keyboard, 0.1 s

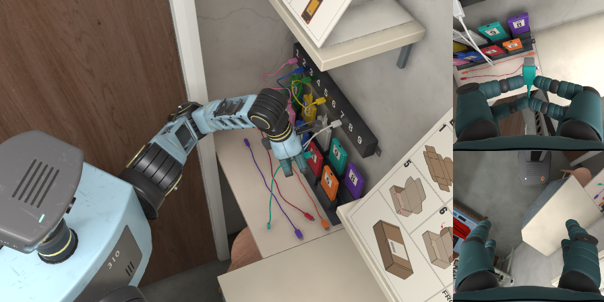R -129 675 122, 0 100 0, 49 0 87, 112, tips 19 -66 131, 19 66 131, -19 66 131, -19 -66 131. L 117 909 640, 34 94 5, 8 2 -100, 9, tips 19 13 107, 19 -12 107, -19 -6 108, -19 6 108. Base. Camera 1240, -5 80 60, 100 6 0

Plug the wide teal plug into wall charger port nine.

L> x9
